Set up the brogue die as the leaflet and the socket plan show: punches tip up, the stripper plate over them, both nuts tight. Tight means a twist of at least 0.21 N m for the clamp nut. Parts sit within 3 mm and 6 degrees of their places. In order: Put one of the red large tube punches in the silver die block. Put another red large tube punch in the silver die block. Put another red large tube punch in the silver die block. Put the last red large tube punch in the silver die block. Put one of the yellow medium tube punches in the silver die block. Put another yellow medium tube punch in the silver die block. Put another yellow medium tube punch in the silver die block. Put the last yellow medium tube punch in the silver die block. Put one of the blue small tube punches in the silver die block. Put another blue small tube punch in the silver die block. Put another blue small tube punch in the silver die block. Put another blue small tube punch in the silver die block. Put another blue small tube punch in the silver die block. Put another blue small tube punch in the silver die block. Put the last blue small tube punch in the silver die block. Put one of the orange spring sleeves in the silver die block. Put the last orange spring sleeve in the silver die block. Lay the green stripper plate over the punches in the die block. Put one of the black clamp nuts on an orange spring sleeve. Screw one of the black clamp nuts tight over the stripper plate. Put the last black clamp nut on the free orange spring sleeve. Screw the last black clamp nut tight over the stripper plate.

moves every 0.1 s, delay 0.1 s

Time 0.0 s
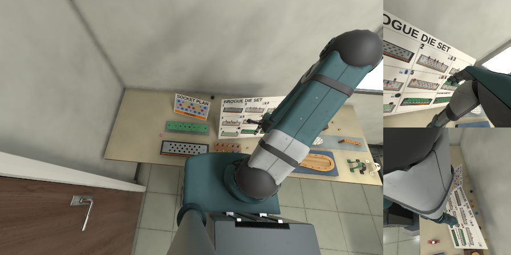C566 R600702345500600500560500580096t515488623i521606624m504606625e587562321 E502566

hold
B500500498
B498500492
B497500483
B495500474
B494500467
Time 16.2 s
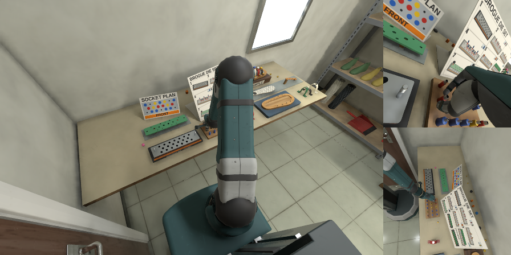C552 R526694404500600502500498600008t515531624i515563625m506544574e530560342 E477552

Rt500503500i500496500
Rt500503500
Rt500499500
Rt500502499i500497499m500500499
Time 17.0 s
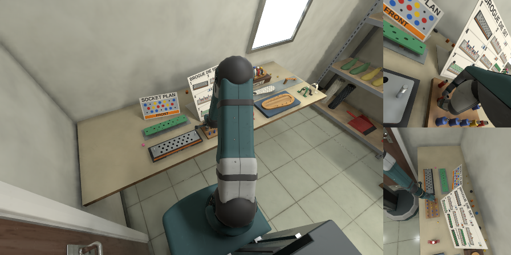C552 R526694404500600502500498600001t515535624i516557625m506544572e530560342 E477552

R492458496500499500500i501494498m500500497
R482455490500496500500m500500497
R467468482500492500500i501493498m500500497
R455485475500489500500m500500497
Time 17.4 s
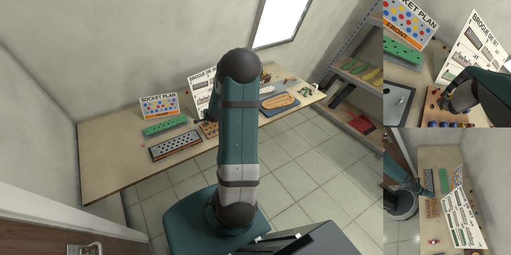C552 R523679402500600503498497600001t516535624i516558625m506544569e528549332 E477552

R448497472500487500500m500500497
R445500472500487500500
R444500471499486501500m500500497
R444500471499486500500
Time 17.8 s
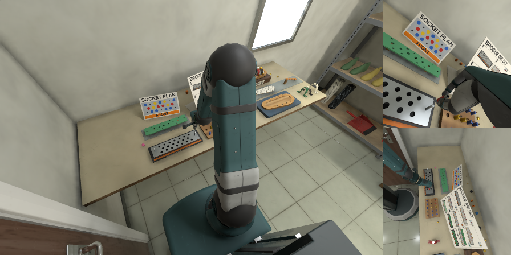C552 R507675393500600503483497599001t516535624i516557625m506544565e520545324 E477552

R444501471500485500500
R444501471500485501500
R443501470500485501500
R444503471500485501500
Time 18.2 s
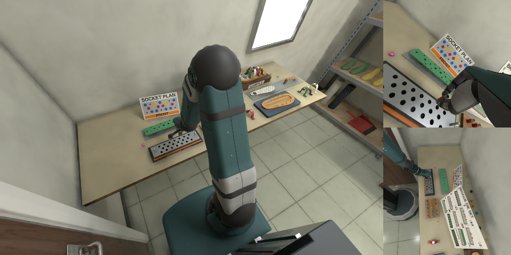C552 R482675381499600503461497592001t516535624i516557625m506544563e512544320 E477552

R451513474499487500500
R461524479499490500500
R476529487500494501500
R488526493
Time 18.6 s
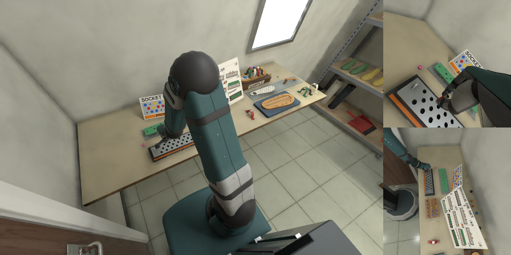C552 R464680371499600502445498584001t516535624i516557625m506544563e502547320 E477552

R496516497
hold
hold
hold
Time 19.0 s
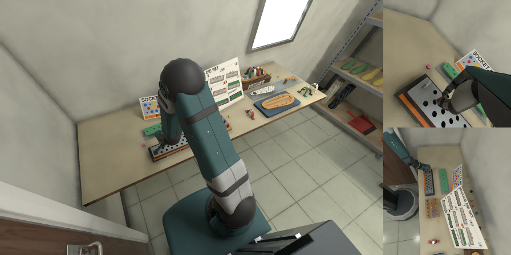C552 R461687370498600502443497582001t516535624i516557625m506544563e497552324 E477552

R499500500
R499502500
R499505500
R499506500500499500500
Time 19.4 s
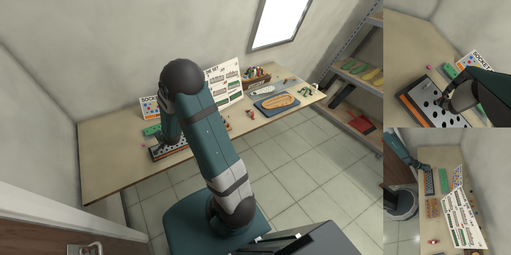C552 R461688370498600502443497582001t516535624i516557625m506544563e497552325 E477552

R499506500
R500506500
R500506500
R500506501500500500500
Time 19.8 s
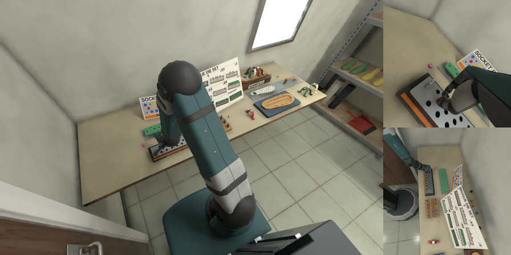C552 R460690370498600502443497582001t516535624i516557625m506544563e495554326 E477552

R500505500
R500505500
R500504500
hold
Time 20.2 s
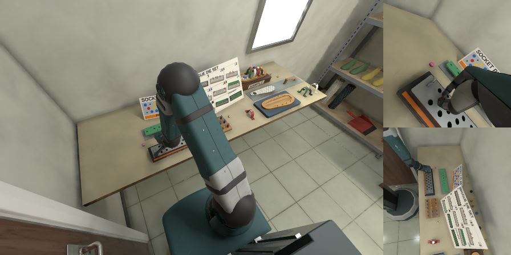C552 R460693370498600502443497582001t516535624i516557625m506544563e494556328 E477552

hold
Rt500504499i500496499
Rt500501500i500499500
Rt500498500i500501500
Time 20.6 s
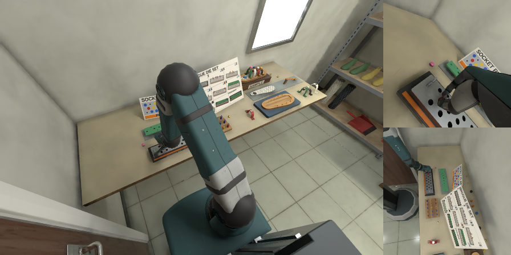C552 R460693370498600503443497582001t516535624i516558625m506544563e494556328 E477552

Rt500496500i500503500
Ri500504500
Ri500503500
Ri499503500m500498503
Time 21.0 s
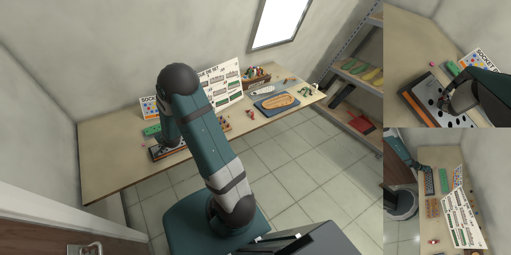C552 R460693370498600502443497582006t515531624i516561625m506544563e494556328 E477552

Rt500499500m500499507
R500496500m500499507
R501483500i500501500m500500503
R505471503500502500500m500500502
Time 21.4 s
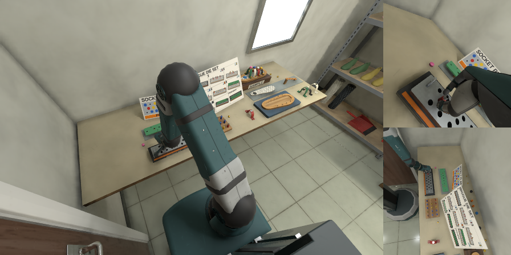C552 R460692370498600502443497582008t515531624i515563625m506543569e494556327 E477552

R518468513500506500500m500500502
R532475523500509500500
R542487531500512500500m500500502
R547496534500514500500m500500502
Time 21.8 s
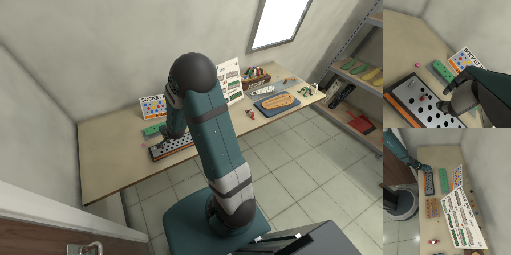C552 R469681376498600503451497587008t515530624i516564625m507543571e502548322 E477552

R549500536499515500500
R551500536500514499500m500501502
R552500537500514499500
R552500536500513500500
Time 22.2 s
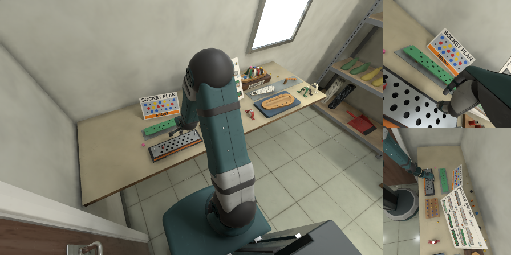C552 R488680390499600502469497595008t515530624i516564625m507543573e512548327 E477552

R552500537501513500500
R552501536501513500500
R552501536500512499500
R549505533500511499500
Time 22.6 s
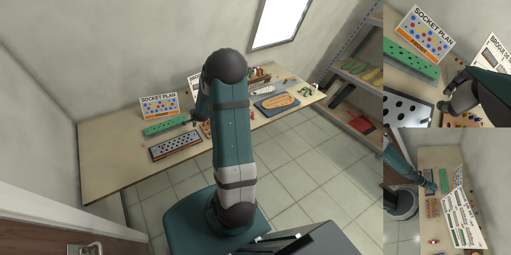C552 R506680402499600503485497599009t515530624i516564625m507543574e521551332 E477552

R537519525501508499500
R525532516501505500500
R513534508
R505526503
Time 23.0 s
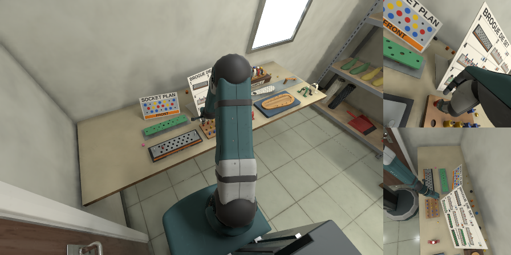C552 R521689413499600502498498600009t515530624i516564625m507543574e527558340 E477552

R501513500
hold
R501500500500500500500
hold
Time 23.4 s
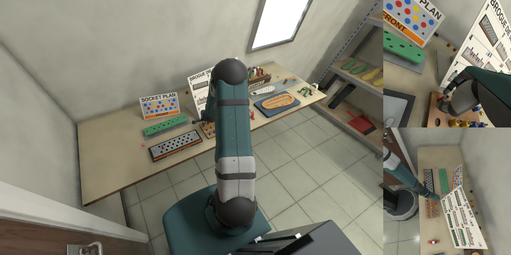C552 R522694413500600503498497600009t515530624i516564625m507543574e528563345 E477552

hold
Rt500504500i500496500
hold
Ri500495500
Rt500503500i501495500
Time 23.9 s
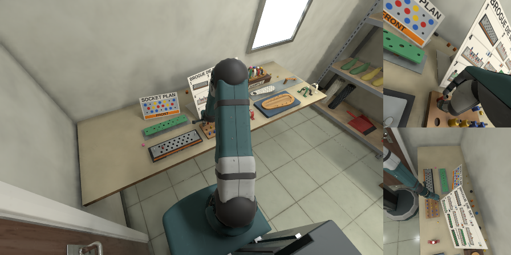C552 R522694413500600503498497600006t515532624i516562625m507543574e528563345 E477552

Rt500503500i501495500
Rt499500500i500499500
Rt500504498i500496498m500500499
Rt501506498i501494497m500500497
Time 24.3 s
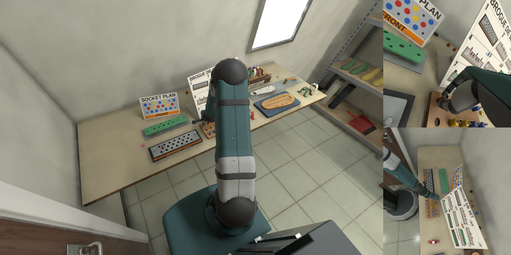C552 R522694413500600503498497600002t515534625i516558626m507543574e528563345 E477552

R500496500
R500483500t501507498i501494498m500500497
R498469498m500500497
R491457493500498500500m500500497
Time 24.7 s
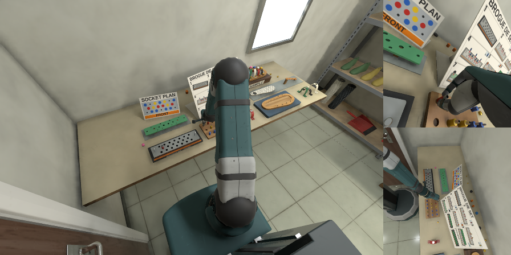C552 R522691413500600503498497600001t516535624i516557625m507544571e528561343 E477552

R482457485500496500500i501493498m500500497
R469471476500493500500m500500497
R459488468500490500500m500500497
R453498464499488500500
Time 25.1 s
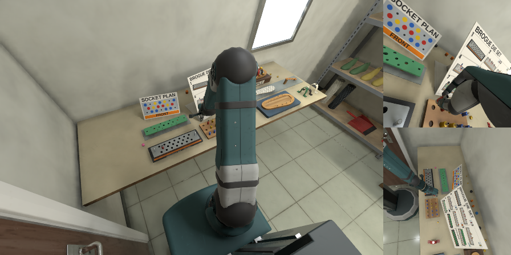C552 R515676408499600503492497600001t516535624i516557625m507544567e525549332 E477552

R452500463499488500500t501507498m500500497
R452500463499488500500
R451500464500487500500
R451501463500486500500m500501499
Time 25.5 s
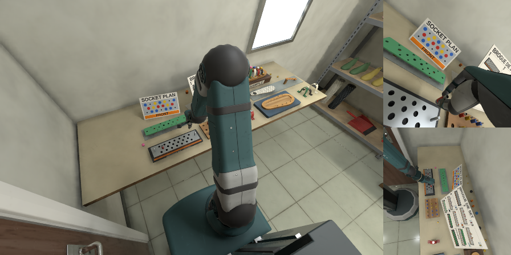C552 R497675393499600503476497597001t516535624i516557625m507544564e517545325 E477552

R453505464500487501500
R460517469499489501500
R470528478499492501500
R482530488
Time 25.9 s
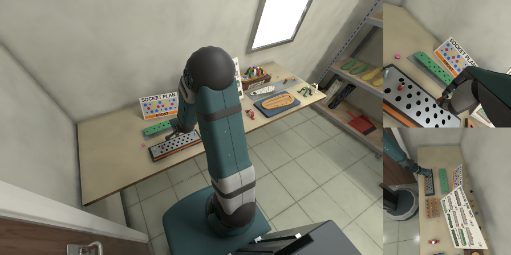C552 R479678380499600503459497591001t516535624i516557625m507545563e509545322 E477552

R492524495500498500500
R497513498
hold
hold
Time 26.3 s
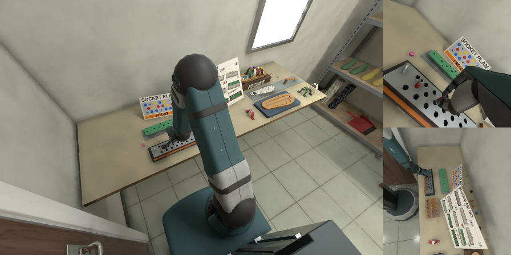C552 R475688377499600502455498589001t516535624i516557625m507545563e504552328 E477552

hold
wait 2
R501501500
R501503501
R501505501
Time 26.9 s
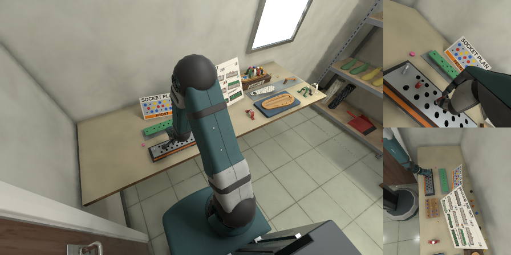C552 R475688377499600502455497589001t516535624i516557625m507545563e503552328 E477552

R501506500
R501506500
R500506500
R500505500
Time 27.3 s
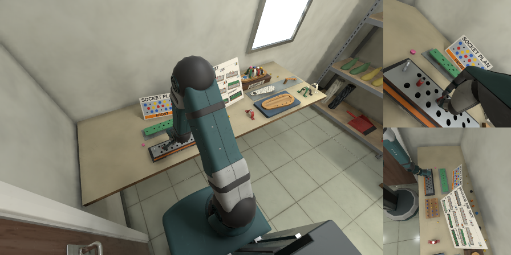C552 R475690377499600502455498589001t516535624i516557625m507545563e503554330 E477552

R500506500
R500506500
hold
hold
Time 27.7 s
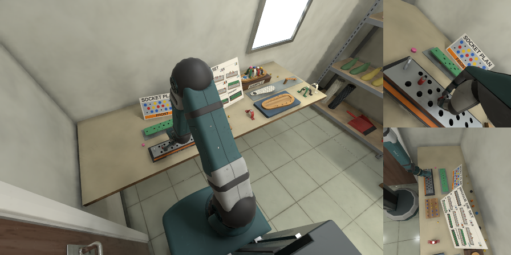C552 R475693377499600502455497589001t516535624i516557625m507545563e502556332 E477552

hold
Ri501494498
Rt500503499i500497499
Rt500499500i500501500
Rt500498500i500502500
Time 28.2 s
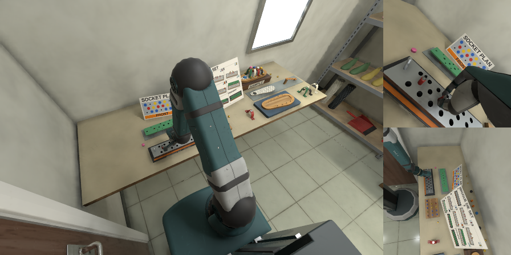C552 R475693377499600502455497589001t516535624i516557625m507545563e502556332 E477552

Rt500497500i500503500
hold
Ri499503500m500500501
Rt500499500i499503500m500501503
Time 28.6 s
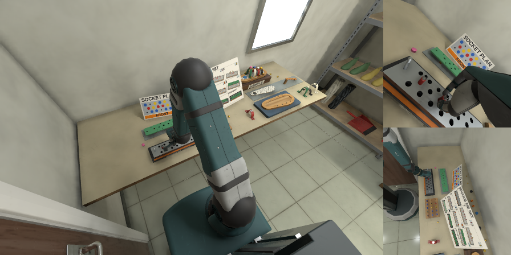C552 R475693377499600502455497589006t515532624i516560625m507545563e502556332 E477552

Rt500499500m500500505
R500492500m499499507
R500479500i500501500m499499504
R508471505500503500500
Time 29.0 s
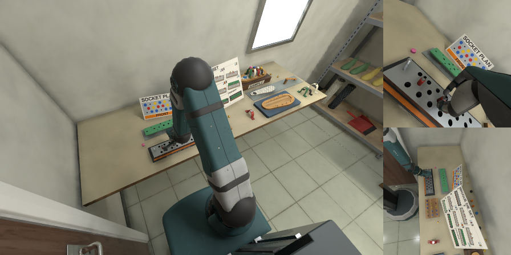C552 R475691377499600502455497589008t515531624i515563625m506544569e502555331 E477552

R520470514500507500500m500500502
R532479524500510500500t500499500
R540490530500512500500m500500502
R545498534500513500500m500500502
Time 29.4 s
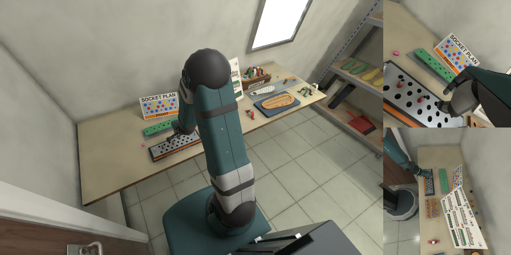C552 R484680383499600502464497593009t515530624i515564625m506544571e509547325 E477552

R547500534500513500500m500500502
R547500534500512499500m500500502
R547500534500512499500
R547500534501511499500
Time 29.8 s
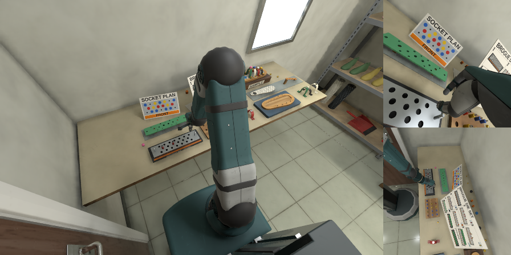C552 R502680397499600502481498598009t515530624i515564625m506544574e518549330 E477552

R548500534501511500500
R548501534500511500500
R548502533500510500500
R539512527500508499500
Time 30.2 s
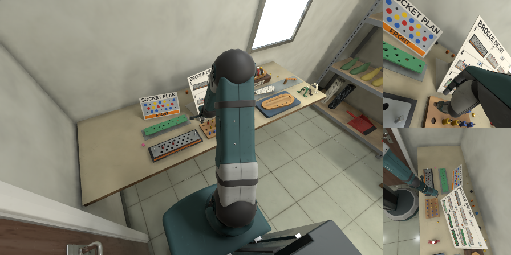C552 R520681410499600502497498600009t515530624i515564625m506544574e526552335 E477552

R526526518501505499500
R514533509
R506530503
R502519500
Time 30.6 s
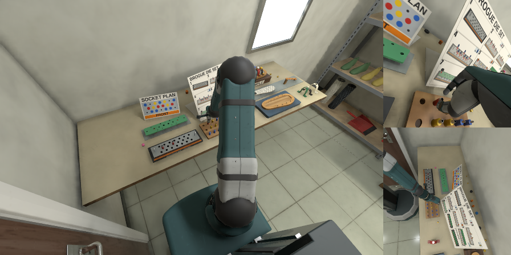C552 R530690417500600503503497600009t515530624i515564625m506544574e531561343 E477552

R501508499
hold
hold
R499500500
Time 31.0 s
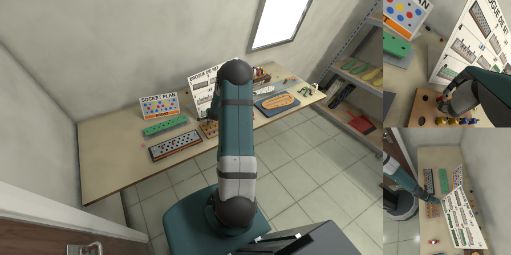C552 R530694417500600503503497600009t515530624i515564625m506544574e532564346 E477552

hold
R498500499
hold
R499500500
hold
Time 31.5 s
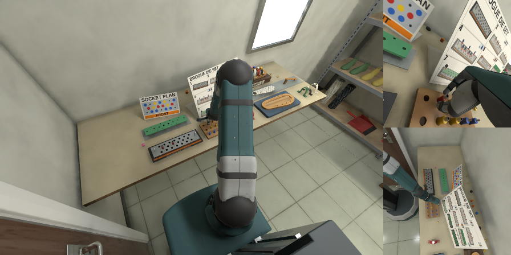C552 R530694417500600503503497600009t515530624i515564625m506544574e531564346 E477552

hold
Rt500503500i500496500
hold
Ri500496500
Rt500503500i501496500
Ri501496500
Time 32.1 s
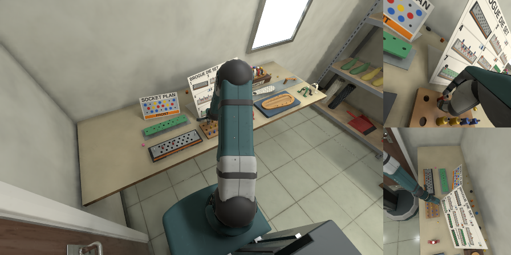C552 R530694417500600503503497600005t515533624i516560625m506544574e531564346 E477552

Ri501496500
R500498500t500499500i500499499
R500486500t500504499i500496498m500500498
R499471499500500500500m500500497
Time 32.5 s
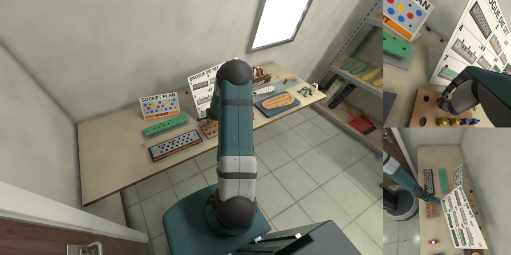C552 R530694417500600503503497600003t515533624i516558626m506544574e531564345 E477552

R493458494500499500500t500505499m500500497
R484456487500497500500m500500497
R471469477499494500500t501505499i501496499m500500497
R460485469499491500500i501495499m500500497
